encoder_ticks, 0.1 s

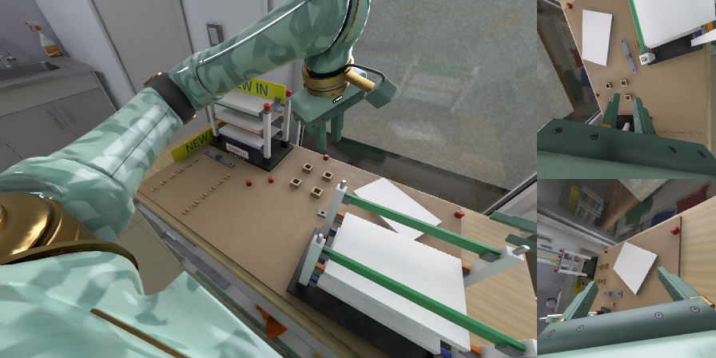R joints 40 41 -21 83 -109 70 160, 607 -258 175, 53 71 -47, 33 -68 -65, 104. L joints 93 36 -61 113 131 -133 2, 469 137 336, 32 -11 -94, -82 46 -33, 24. Torso joints 371. Base. Head 34 45. Camera 122 46 560, 58 40 -71, 57 -82 0
2502,2513,1815,2994,808,2841,3865,104,3104,2458,1353,3330,3535,536,2074,24,371,0,0,2048,2440,2560

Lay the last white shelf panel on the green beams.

2493,2432,1842,2904,866,2834,3900,104,3086,2538,1395,3371,3550,482,1982,24,369,0,0,2048,2439,2560
